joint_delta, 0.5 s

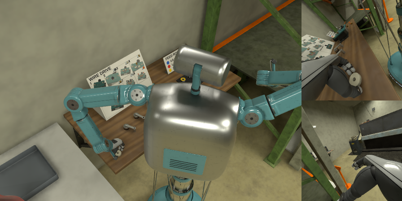R joints -21 123 10 141 -132 98 25, 394 -464 422, 80 -30 -52, -38 -92 -4, 96, tips 15 -12 123, 21 106 124, 4 106 125. L joints -43 81 -60 112 -82 -50 137, 29 382 15, 0 0 -100, -96 27 0, 46, tips 15 -16 125, 24 -76 126, 7 -77 125. Torso joints 468. Base. Camera -844 -10 1461, 66 15 -73, 22 -98 0

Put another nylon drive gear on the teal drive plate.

L500499500499499500501474t500492500i500511500m500509500 B500500500
